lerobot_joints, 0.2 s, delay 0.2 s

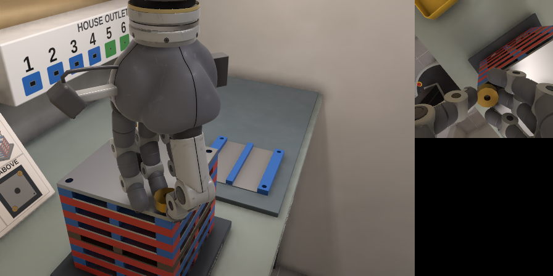R joints -10 20 31 105 -31 69 50, 475 292 202, 0 -1 -100, 91 -40 0, 23, tips 0 -20 174, 30 13 176, 0 26 178, -30 13 175. Torso joints 764. Base. Camera 270 530 462, 47 -72 -51, -82 -57 4
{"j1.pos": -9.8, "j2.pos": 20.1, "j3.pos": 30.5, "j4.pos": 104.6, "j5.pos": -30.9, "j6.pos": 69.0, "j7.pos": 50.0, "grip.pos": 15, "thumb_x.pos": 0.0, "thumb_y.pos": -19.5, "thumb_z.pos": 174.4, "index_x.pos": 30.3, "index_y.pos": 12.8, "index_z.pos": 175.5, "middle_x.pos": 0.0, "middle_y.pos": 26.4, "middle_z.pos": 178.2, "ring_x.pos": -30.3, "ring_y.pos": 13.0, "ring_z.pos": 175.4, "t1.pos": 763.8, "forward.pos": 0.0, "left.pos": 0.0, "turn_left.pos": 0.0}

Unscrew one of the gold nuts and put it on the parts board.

{"j1.pos": -3.9, "j2.pos": 21.6, "j3.pos": 37.8, "j4.pos": 104.6, "j5.pos": -34.6, "j6.pos": 69.7, "j7.pos": 5.1, "grip.pos": 5, "thumb_x.pos": 0.0, "thumb_y.pos": -8.7, "thumb_z.pos": 170.3, "index_x.pos": 30.3, "index_y.pos": 13.3, "index_z.pos": 175.3, "middle_x.pos": 0.0, "middle_y.pos": 15.3, "middle_z.pos": 175.1, "ring_x.pos": -30.3, "ring_y.pos": 13.0, "ring_z.pos": 175.1, "t1.pos": 763.8, "forward.pos": 0.1, "left.pos": 0.0, "turn_left.pos": 0.0}
